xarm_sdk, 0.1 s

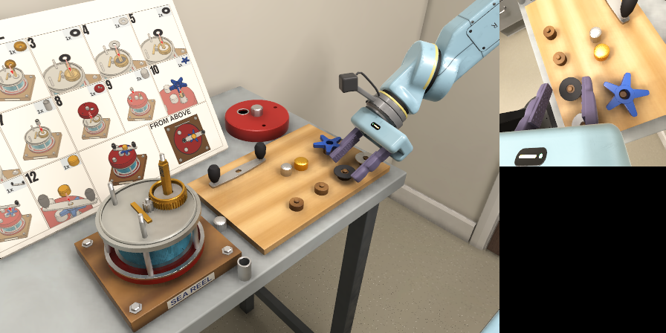R 485 30 42, 21 76 -62, 97 -25 1, 48. Camera 137 515 449, 62 -52 -59, -65 -76 -1
arm.set_servo_cartesian([484.7, 30.2, 41.7, 178.8, -52.0, 76.3])
arm.set_gripper_position(566)

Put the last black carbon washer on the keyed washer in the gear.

arm.set_servo_cartesian([482.6, 31.1, 35.7, 178.8, -51.9, 76.3])
